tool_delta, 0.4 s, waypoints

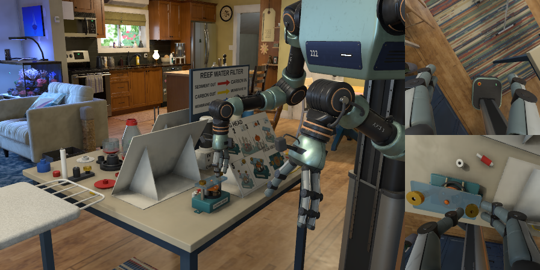R 68 468 1282, 0 100 0, 38 0 93, 30, tips 0 -24 145, 12 23 146, -12 23 147. L 177 324 689, -33 94 -10, -31 0 95, 126, tips 0 75 145, 12 -74 147, -12 -74 147. Base. Camera 1386, 0 25 97, 100 -1 0

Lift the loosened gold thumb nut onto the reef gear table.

R500500500500500499489t500505500i500495500m500494499 L500500500 B500500500
